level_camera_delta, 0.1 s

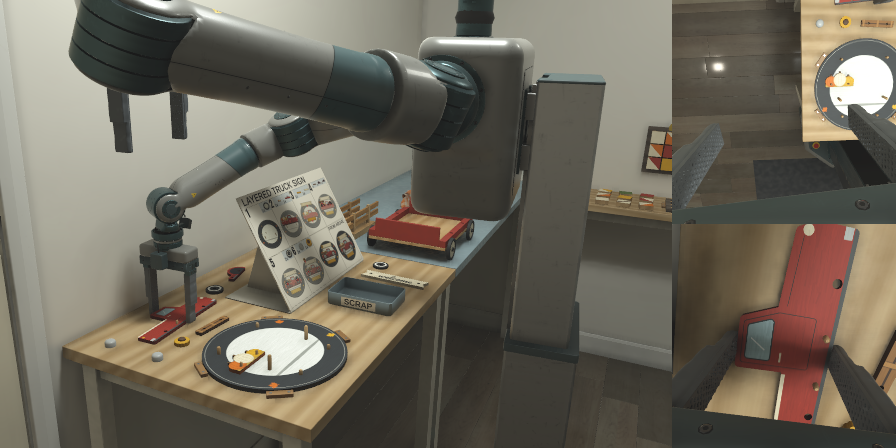R -368 622 1303, 0 100 0, 92 0 -39, 92. L -281 157 953, 0 100 0, 35 0 93, 128. Base. Camera 636, 1 29 96, 100 -2 0

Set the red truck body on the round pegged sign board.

R500481500500500500490 L500500500 B500500500
